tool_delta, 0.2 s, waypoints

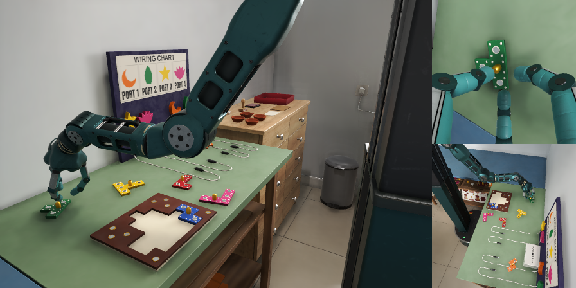R -422 382 715, -28 95 13, 77 31 -56, 29, tips 0 -23 152, 20 11 153, -20 11 153. Base. Camera 444, 0 33 95, 100 0 0

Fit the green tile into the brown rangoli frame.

R491487509495501489501i500500500m500500500
